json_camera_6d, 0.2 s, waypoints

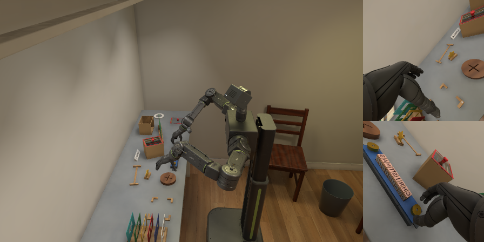R -36 174 2006, 2 86 50, -97 13 -19, 36, tips 13 15 104, 20 64 105, 6 63 105, -8 34 56, -18 33 50. L -83 270 1428, 2 86 50, 96 13 -26, 81, tips 13 10 103, 18 -89 104, 3 -90 105, -11 -90 102, -24 -88 86. Base. Camera 2079, -2 -86 -50
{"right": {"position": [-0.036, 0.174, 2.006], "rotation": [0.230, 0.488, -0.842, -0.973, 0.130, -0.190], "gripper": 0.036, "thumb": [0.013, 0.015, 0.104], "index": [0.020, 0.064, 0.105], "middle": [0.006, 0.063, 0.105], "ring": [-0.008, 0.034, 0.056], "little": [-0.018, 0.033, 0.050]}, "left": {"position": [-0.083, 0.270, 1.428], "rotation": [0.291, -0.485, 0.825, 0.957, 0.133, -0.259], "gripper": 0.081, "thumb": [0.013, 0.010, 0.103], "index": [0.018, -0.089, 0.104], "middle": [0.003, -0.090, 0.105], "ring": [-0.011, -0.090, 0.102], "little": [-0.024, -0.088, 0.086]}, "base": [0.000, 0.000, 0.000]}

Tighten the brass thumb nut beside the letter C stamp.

{"right": {"position": [-0.035, 0.190, 2.015], "rotation": [0.225, 0.489, -0.843, -0.974, 0.128, -0.185], "gripper": 0.033, "thumb": [0.013, 0.018, 0.104], "index": [0.020, 0.062, 0.105], "middle": [0.006, 0.063, 0.104], "ring": [-0.008, 0.033, 0.056], "little": [-0.018, 0.033, 0.049]}, "left": {"position": [-0.083, 0.269, 1.429], "rotation": [0.284, -0.484, 0.828, 0.959, 0.130, -0.253], "gripper": 0.081, "thumb": [0.013, 0.010, 0.103], "index": [0.018, -0.089, 0.104], "middle": [0.003, -0.090, 0.105], "ring": [-0.011, -0.090, 0.102], "little": [-0.024, -0.088, 0.086]}, "base": [0.000, 0.000, 0.001]}
